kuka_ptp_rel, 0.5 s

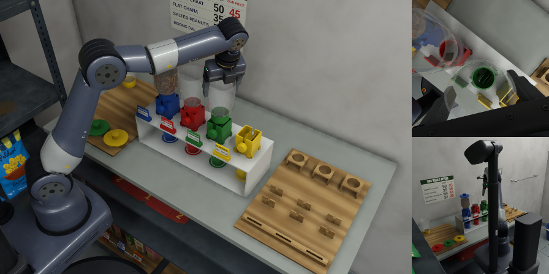R joints 30 38 46 15 95 -84, 557 -226 329, 14 21 -97, 82 -57 0, 89. Torso joints 541. Base. Camera -262 -751 1053, 59 42 -69, 58 -81 1

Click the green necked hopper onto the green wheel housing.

PTP_REL {A1 -0.02, A2 0.02, A3 2.07, A4 -0.04, A5 -2.02, A6 -0.52}
GRIP(76.1)
